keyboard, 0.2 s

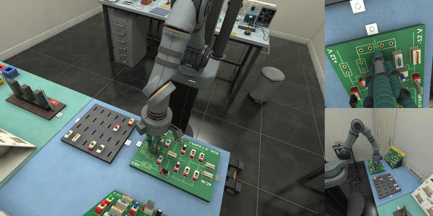R 23 627 373, 1 100 0, -13 0 99, 19. Base. Camera 1466, 7 73 68, 100 -9 0

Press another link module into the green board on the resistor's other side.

> f8 x19
